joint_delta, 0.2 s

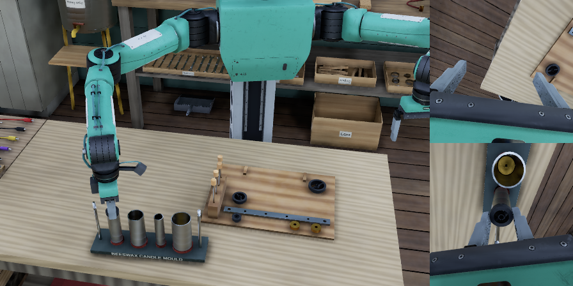R joints 92 48 -101 56 96 -84 -91, 720 -512 920, -1 -1 -100, 99 14 -1, 36. L joints 101 54 -91 91 97 -97 37, 622 356 1048, 0 0 -100, 0 -100 0, 110. Torso joints 600. Camera 1808 -307 1923, -81 6 -59, 8 100 -1

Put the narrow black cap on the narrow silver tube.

R497499501499499503500464
